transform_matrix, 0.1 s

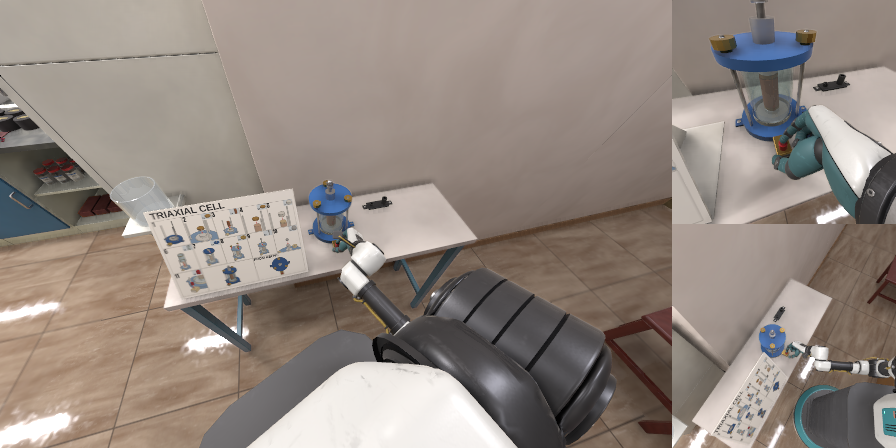R 424 -317 50, 49 33 -81, 58 -82 2, 12, tips 15 28 124, 15 65 125, 6 44 74, -10 41 66, -21 39 60. Base. Head -35 50. Camera 52 -47 714, 52 -37 -77, -58 -81 0
matrix: 0.651 0.577 0.493 0.424 0.477 -0.816 0.327 -0.317 0.591 0.023 -0.806 0.050; gripper: 0.012; thumb: 0.015 0.028 0.124; index: 0.015 0.065 0.125; middle: 0.006 0.044 0.074; ring: -0.010 0.041 0.066; little: -0.021 0.039 0.060
base: 0.000 0.000 0.000
head: -0.618 0.869

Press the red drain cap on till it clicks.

matrix: 0.661 0.578 0.479 0.424 0.469 -0.816 0.338 -0.317 0.586 0.001 -0.810 0.057; gripper: 0.017; index: 0.012 0.075 0.127; middle: 0.006 0.044 0.073; little: -0.021 0.040 0.059
